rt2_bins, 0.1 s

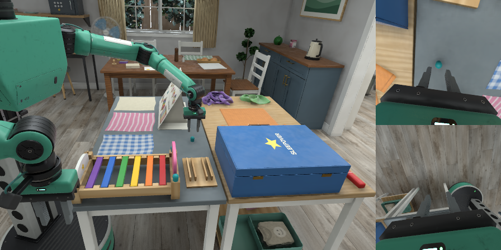R 520 -441 239, 0 -1 -100, -95 -32 1, 40. L 686 348 75, 0 1 -100, -95 -31 0, 36. Base. Camera 872 -750 688, -17 87 -47, 98 21 4

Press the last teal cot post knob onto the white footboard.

0 128 128 128 128 128 128 162 128 128 127 128 128 128 172 128 128 128
